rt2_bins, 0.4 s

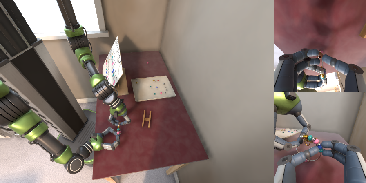R 465 -97 64, 80 60 1, 59 -79 16, 5, tips 0 -11 128, 12 11 130, -12 11 131. L 437 -36 56, 9 -25 -97, 99 13 6, 5, tips 0 13 129, 12 -13 131, -12 -7 130. Base. Camera 625 -303 732, -20 61 -77, 94 35 2

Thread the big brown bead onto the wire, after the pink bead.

0 128 128 128 128 128 128 255 128 128 128 128 128 128 128 128 128 128 127 124 128 128 128 255 128 128 128 128 128 128 128 128 128 128 128 128
